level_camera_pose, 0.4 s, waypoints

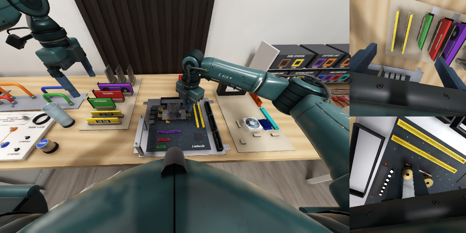R 58 382 374, 0 100 0, 68 0 -73, 19. L -318 235 354, 0 100 0, -3 0 100, 110. Base. Head 0 50. Camera 427, 0 77 64, 100 0 0
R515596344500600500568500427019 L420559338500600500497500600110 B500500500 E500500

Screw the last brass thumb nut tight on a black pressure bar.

R515595344500600500490500400013
